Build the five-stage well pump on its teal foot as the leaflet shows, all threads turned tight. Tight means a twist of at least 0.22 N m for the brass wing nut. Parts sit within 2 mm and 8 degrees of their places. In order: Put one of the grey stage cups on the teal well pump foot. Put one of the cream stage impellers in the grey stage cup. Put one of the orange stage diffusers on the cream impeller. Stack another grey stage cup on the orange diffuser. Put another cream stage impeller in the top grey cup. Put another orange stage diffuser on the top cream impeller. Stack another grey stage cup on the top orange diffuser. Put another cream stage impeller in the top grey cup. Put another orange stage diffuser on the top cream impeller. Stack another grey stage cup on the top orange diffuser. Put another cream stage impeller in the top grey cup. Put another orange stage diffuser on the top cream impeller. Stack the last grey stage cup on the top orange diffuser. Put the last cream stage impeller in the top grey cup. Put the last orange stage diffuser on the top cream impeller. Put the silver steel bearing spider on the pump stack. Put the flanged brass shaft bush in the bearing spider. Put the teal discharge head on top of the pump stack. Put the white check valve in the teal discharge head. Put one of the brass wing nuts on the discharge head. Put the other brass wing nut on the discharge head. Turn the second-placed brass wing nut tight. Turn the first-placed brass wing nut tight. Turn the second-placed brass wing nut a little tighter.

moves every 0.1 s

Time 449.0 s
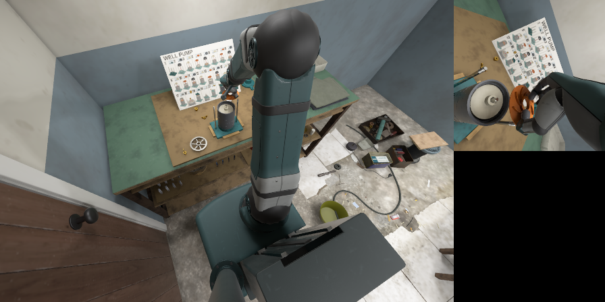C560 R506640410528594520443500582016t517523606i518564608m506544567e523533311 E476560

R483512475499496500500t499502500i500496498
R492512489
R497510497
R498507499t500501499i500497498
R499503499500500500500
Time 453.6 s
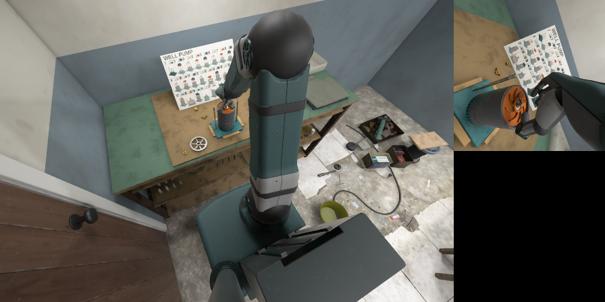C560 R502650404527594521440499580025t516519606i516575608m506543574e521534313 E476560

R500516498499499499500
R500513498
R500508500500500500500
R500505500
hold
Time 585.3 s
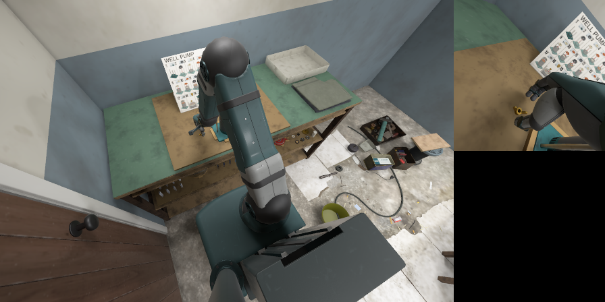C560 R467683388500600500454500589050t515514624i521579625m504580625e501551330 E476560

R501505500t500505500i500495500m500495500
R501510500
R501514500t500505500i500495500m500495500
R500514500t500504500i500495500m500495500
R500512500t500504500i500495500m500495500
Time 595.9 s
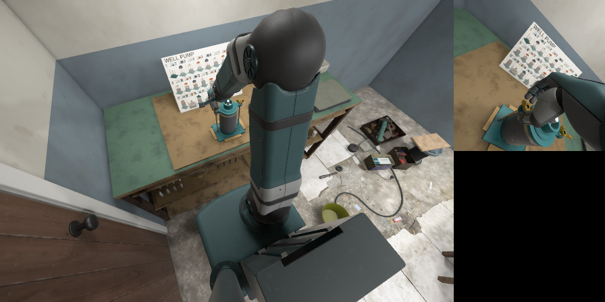C560 R488644389500600500469500595032t515524625i521571625m504571625e520530303 E476560

Rm500498500
hold
R500499500
R500495500
R500491500
R500486500
R500483500
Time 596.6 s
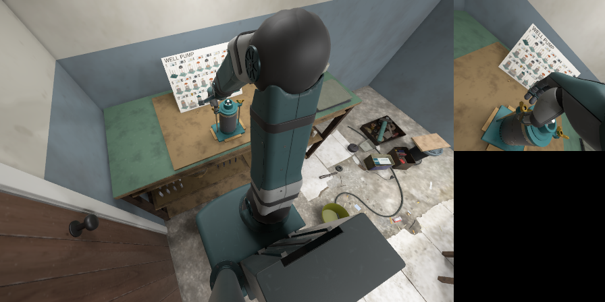C560 R488640389500600500469500595031t515524625i521570625m504570625e521529300 E476560

R500485500
R500489500
R500493500
hold
R500498500
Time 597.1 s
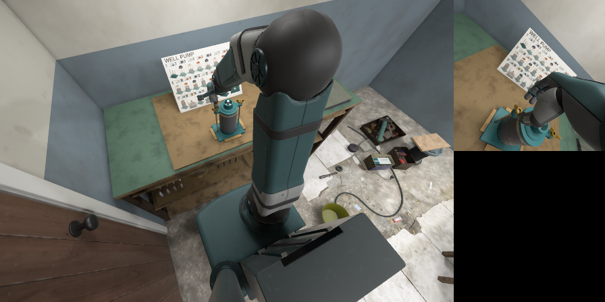C560 R488635389500600500469500595031t515524625i521570625m504570625e522528297 E476560

hold
hold
hold
Rt505502500i500504501m500501500
Rt529515497i501520501m500512503
Rt548535485i503548491m500543502
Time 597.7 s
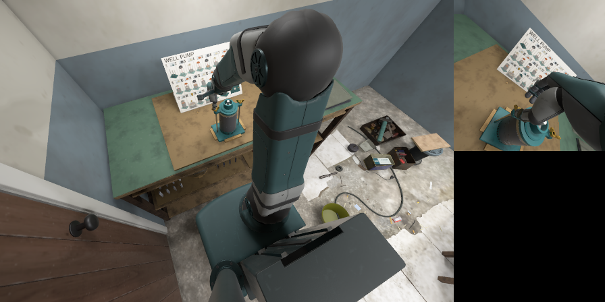C560 R488635389500600500469500595034t531530624i522582626m504576627e522528297 E476560

Rt548553469i504559479m500561492
Rt522561457i504552473m500563479
Rt495552460i503528480
Rt486531476i501511489
Rt492511491i499499501m500504497
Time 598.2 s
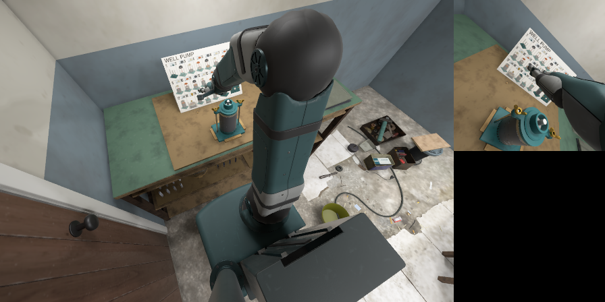C560 R488635389500600500469500595027t560602575i526641600m504646609e522528297 E476560

Rt497495505i494478518m500479513
Rt494480512i491445529m500432514
Rt484466513i492419522m501404482
Rt472456503i497430508m502421455
Rt471460494i500459498m502462453
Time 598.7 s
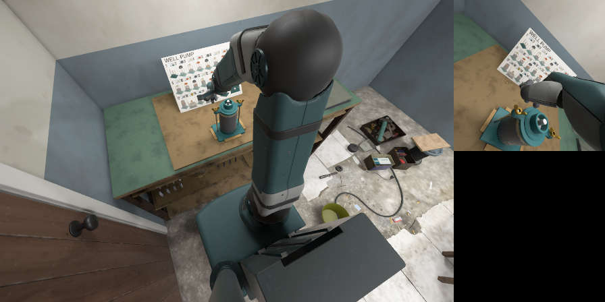C560 R488635389500600500469500595000t539565587i517559627m505547590e522528297 E476560

Rt478472493m501491475
Rt489487496i500496499m501499492
Rt495495498i500495499m500500497
R500500501501500500500t497498499
R501501502504500501500
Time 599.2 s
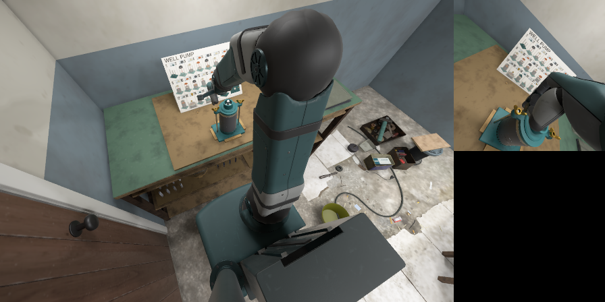C560 R488635390500600501469499595000t522545580i517549625m506544575e522528297 E476560

R503502503508501502500
R505503504513501504500
R505504505516502505500
R505505506517502505500
R505504505514501504500
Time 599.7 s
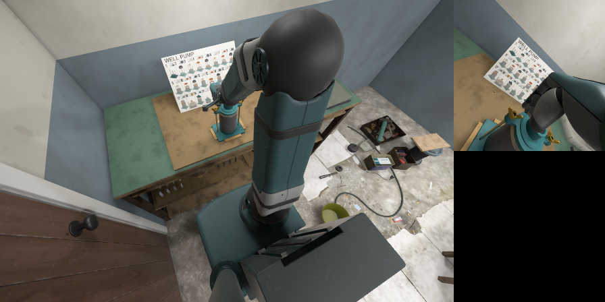C560 R490637393493597525472474592000t521545580i517548625m506544574e523528297 E476560

R503503504510501503500
R502501502506501502500
R501501501
R501501501501500500500
R500501500501500500500
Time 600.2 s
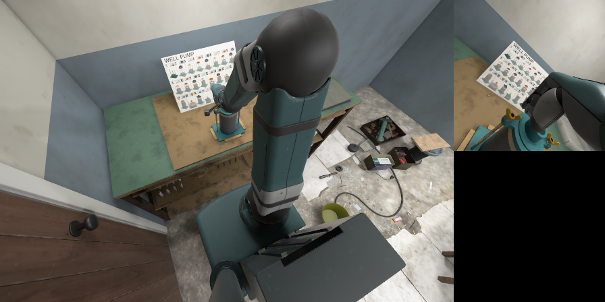C560 R490637394491594533473466590000t521545580i517548625m506544574e522529299 E476560

R500500500
hold
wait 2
R500507500
R501513499
R501515500
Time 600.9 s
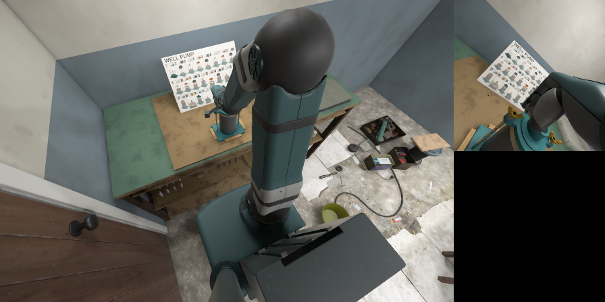C560 R490640394490594533473466590000t521545580i517548625m506544574e522530301 E476560

R501513499
R506508497500501500500
R510503494500502500500
R510500490
R505500485
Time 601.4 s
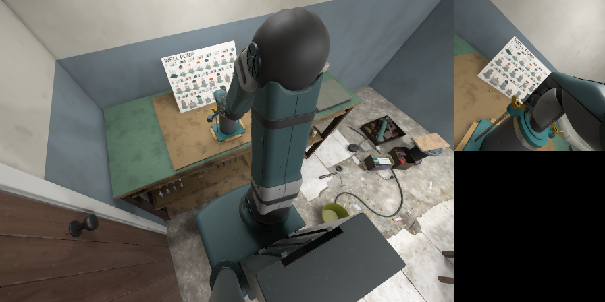C560 R493643392491594533475466591000t521545580i517550625m506544574e522530302 E476560

R499500483500499500500
R493500484500497500500
R488500489500496500500
R484500494500496500500i501496499
R482500501500496500500i501496499
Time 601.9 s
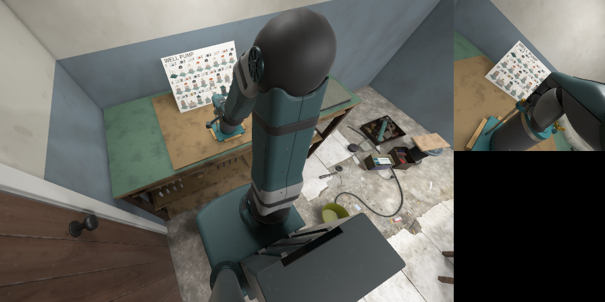C560 R490643386490594533471465589000t521545580i517549625m506544574e521529299 E476560

R483500506500497500500
R487499512
R492500516
R499500517500501500500i499503501
R505500517500502500500
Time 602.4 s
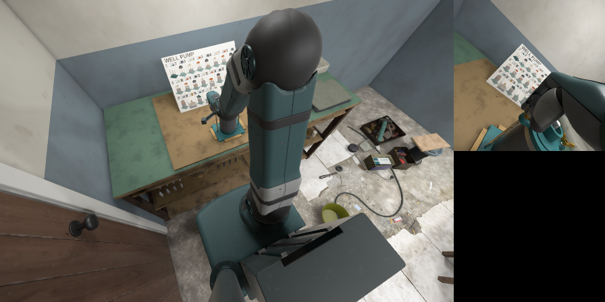C560 R485643391489594533469466589000t521544580i518543623m506544574e520531304 E476560

R511500512500503500500i499505502
R516500507500504500500i499506502
R518500500500504500500
R517500495500503500500i499504501
R513500489500502500500
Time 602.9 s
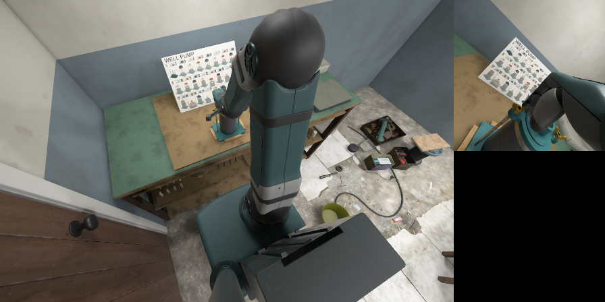C560 R492643394491594533474466590000t521544580i517548625m506544574e521531304 E476560

R508500485i499503501
R502500482500499500500
R496500483500498500500
R489500487500497500500
R485500492500496500500
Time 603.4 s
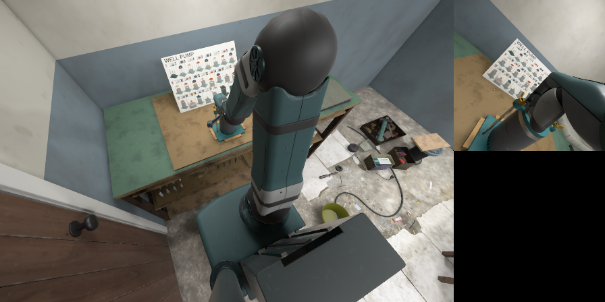C560 R492643386490594533473466590000t521544580i516554626m506544574e522529299 E476560

R481500498500496500500i500497499
R479501505500496500500i501496499
R484501511i500497499
R490500515i500497499
R497500517500501500500i500501500
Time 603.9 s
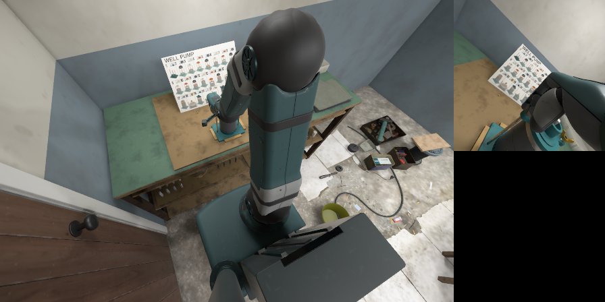C560 R485644389489594532469466589000t521544580i518544623m506544574e520530302 E476560

R503500517500502500500
R510500514500503500500
R514500509500504500500i499504502
R517500502500504500500i499504502
R517500497500503500500
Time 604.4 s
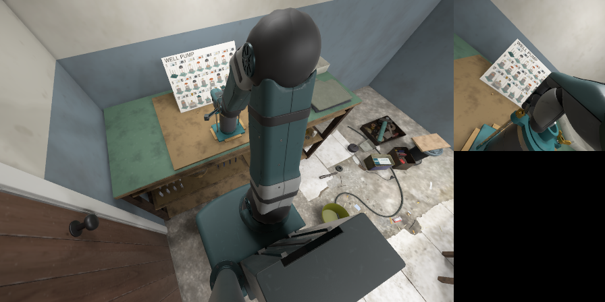C560 R489644395490594533473466590000t521544580i518546624m506544574e521531305 E476560

R515500491500502500500i499503501
R511500486
R504500483
R498500483500498500500
R491500486500497500500
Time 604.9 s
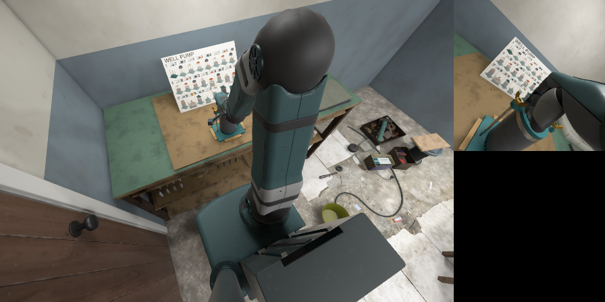C560 R493644388490594533475466590000t521544580i516553626m506544574e522529300 E476560

R486500489500496500500
R483500495500496500500i500496499
R480500502500496500500i501496499
R483501509500497500500i501496499
R488500514
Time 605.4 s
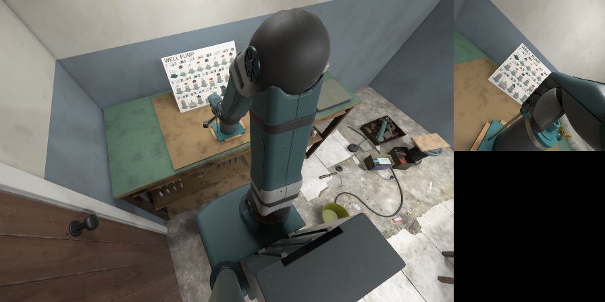C560 R486644387489594532469466589000t521544580i518546624m506544574e520530301 E476560

R494500517500500500500
R501500518500502500500i499503501
R508500515500503500500
R513500511500503500500i499504501
R516500504500504500500i499505502
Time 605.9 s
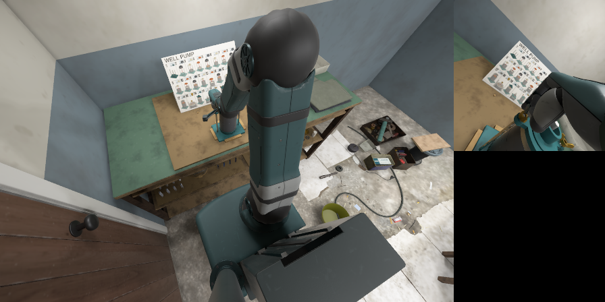C560 R488644394490594532472466590000t521544580i518545624m506544574e520531305 E476560

R517500499500504500500
R516500492
R513500487i499503501
R506500484
R500500483500499500500i500499500
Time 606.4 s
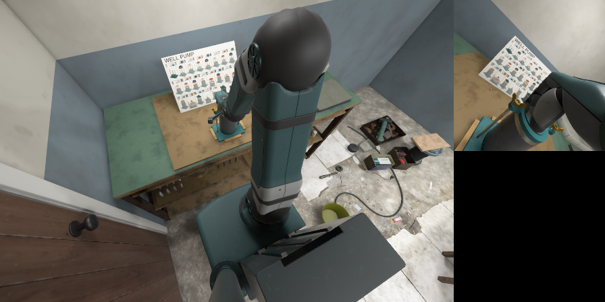C560 R494644390491594533475466591000t521544580i516552626m506544574e522530302 E476560

R493500485500497500500i500498499
R488500488500496500500
R484500493500496500500i501494498
R480500499500496500500
R481501507500497500500i499500500
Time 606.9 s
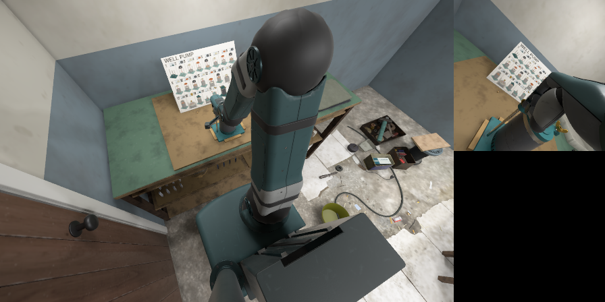C560 R488644386489594533470466589000t521544580i517548624m506544574e521529300 E476560

R486500513i500501500
R493500516i500501501
R499500517500501500500
R506500515500502500500
R511499511500503500500
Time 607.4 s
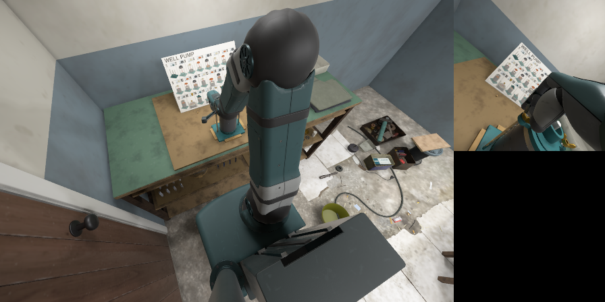C560 R486644393489594532470466589000t521544580i518545623m506544574e520531305 E476560

R515499506500504500500i499503501
R517499501500504500500
R514499497500503500500
R510499495
R506499495500501500500
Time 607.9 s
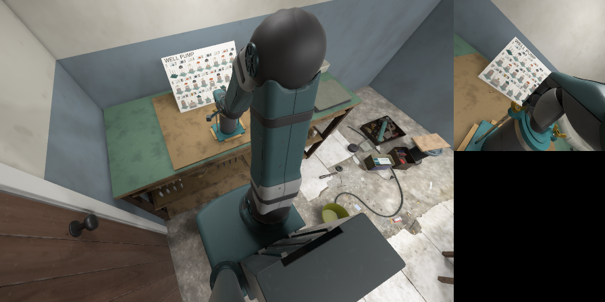C560 R492643393491594533475466590000t521544580i517549625m506544574e521531304 E476560

R504500497i500499499
hold
hold
Ri500497499
hold
Ri500495499
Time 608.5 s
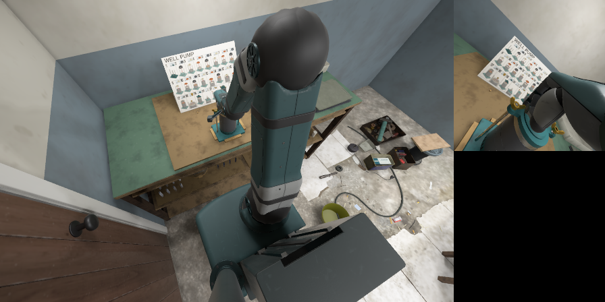C560 R493643393491594533475466591000t521544580i517550625m506544574e522530303 E476560

R498498502i501494498
R496495504500499500500i501493498
R500486504500500500500i501493497
R509476503500502500500
R520468503500505500500i500499499
